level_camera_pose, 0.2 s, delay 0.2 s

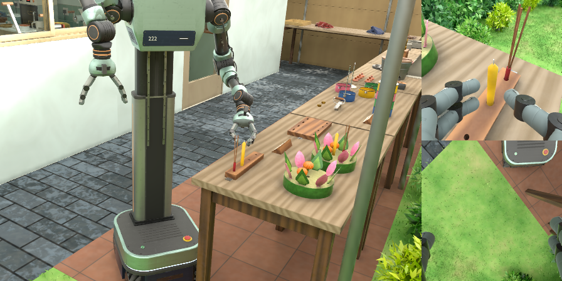R -351 441 1437, 0 100 0, 92 0 39, 126, tips 0 -75 146, 12 74 147, -12 74 147. L 178 648 1642, -1 53 -85, -100 0 1, 27, tips 0 23 146, 12 -21 147, -12 -22 146. Base. Camera 763, 2 37 93, 100 -6 0
R412610609500600500592500539126t500500500i500500500m500500500 L544662660499553415400500501027t500500500i500500500m500500500 B500500500

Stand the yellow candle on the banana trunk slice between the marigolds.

L544663656499555416400500502027
